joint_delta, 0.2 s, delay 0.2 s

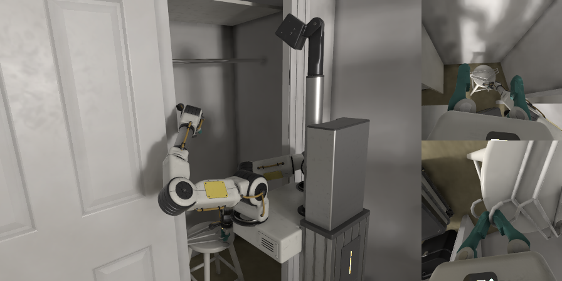R joints -45 95 -31 71 -101 -23 -116, 489 -23 492, 20 1 -98, 98 0 20, 0. L joints 95 85 141 129 109 -66 -151, 394 202 1134, 79 -38 -49, -38 -92 11, 72. Torso joints 536. Camera -565 750 1349, 81 -55 -23, -57 -82 -5

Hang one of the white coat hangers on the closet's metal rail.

R508372502602529514407500
